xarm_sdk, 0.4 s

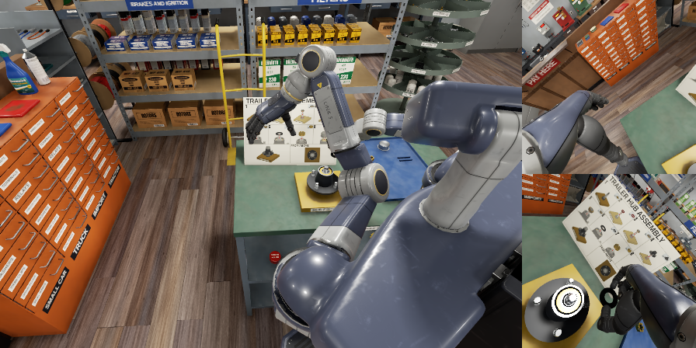R 481 -293 160, 0 0 -100, 99 -14 1, 21, tips 17 22 107, 17 71 107, 6 45 64, -10 41 58, -21 41 52. L 484 6 376, 2 -10 -99, -56 -82 7, 96, tips 15 12 123, 21 -106 124, 4 -106 125, -13 -107 122, -28 -104 102. Base. Camera -29 370 813, 61 -39 -69, -55 -84 -2
right.set_servo_cartesian([480.8, -293.0, 160.0, 179.7, 0.1, 82.0])
right.set_gripper_position(185)
right.move_thumb(17.0, 21.8, 106.5)
right.move_index(17.3, 70.8, 107.4)
right.move_middle(6.0, 44.7, 64.1)
right.move_ring(-10.3, 41.5, 58.0)
right.move_little(-21.5, 40.8, 52.4)
left.set_servo_cartesian([484.2, 5.6, 375.8, 175.7, -4.2, -34.1])
left.set_gripper_position(850)
left.move_thumb(15.0, 12.0, 123.1)
left.move_index(21.1, -105.6, 124.2)
left.move_middle(4.0, -106.2, 125.3)
left.move_ring(-12.6, -106.9, 121.5)
left.move_little(-28.2, -104.4, 102.2)
base.move(0.0, 0.0, 0.0)

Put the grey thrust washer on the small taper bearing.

right.set_servo_cartesian([462.5, -233.9, 159.8, 179.8, 0.0, 79.4])
right.set_gripper_position(51)
right.move_thumb(16.7, 24.2, 105.4)
right.move_index(17.9, 66.5, 106.0)
right.move_middle(6.0, 44.7, 64.0)
right.move_ring(-10.4, 41.7, 57.8)
right.move_little(-21.1, 40.8, 52.3)
left.set_servo_cartesian([484.4, 5.6, 375.3, 175.7, -4.3, -34.1])
base.move(0.1, -0.1, 0.0)
